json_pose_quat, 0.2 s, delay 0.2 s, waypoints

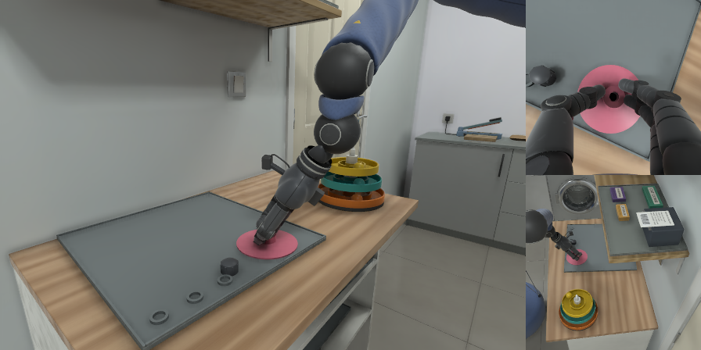R 619 40 881, 51 20 -84, 54 -83 13, 26, tips 0 -25 176, 15 18 176, -15 29 178. Base. Camera 149 389 1167, 78 -57 -27, -59 -81 0
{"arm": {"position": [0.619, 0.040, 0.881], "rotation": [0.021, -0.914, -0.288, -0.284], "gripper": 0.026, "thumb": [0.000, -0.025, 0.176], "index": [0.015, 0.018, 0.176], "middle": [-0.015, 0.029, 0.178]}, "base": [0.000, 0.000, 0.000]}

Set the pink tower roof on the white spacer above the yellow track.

{"arm": {"position": [0.619, 0.040, 0.885], "rotation": [0.022, -0.917, -0.283, -0.281], "gripper": 0.011, "thumb": [0.000, -0.015, 0.173], "index": [0.015, 0.016, 0.176], "middle": [-0.015, 0.017, 0.175]}, "base": [0.000, 0.000, -0.001]}
